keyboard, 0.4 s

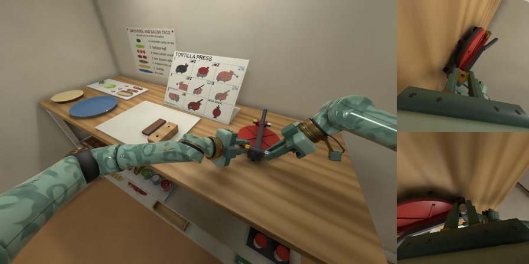R 237 349 305, -55 83 11, -41 -15 -90, 19. L 161 348 340, 86 34 38, 19 -90 39, 23. Base. Head 11 40. Camera 404, 0 64 77, 100 0 0

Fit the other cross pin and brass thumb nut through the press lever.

R> d2 s1 k1 j1 x18 L> a4 w2 i1 x23
